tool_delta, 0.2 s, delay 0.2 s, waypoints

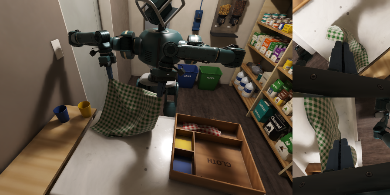R -192 413 725, 11 98 -18, 11 17 98, 2. L 73 413 564, -15 95 -27, -83 -27 -48, 2. Base. Camera 1535, 1 61 79, 100 -2 0

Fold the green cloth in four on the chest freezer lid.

R516516438500500500499 L448473423499493468498 B501500500
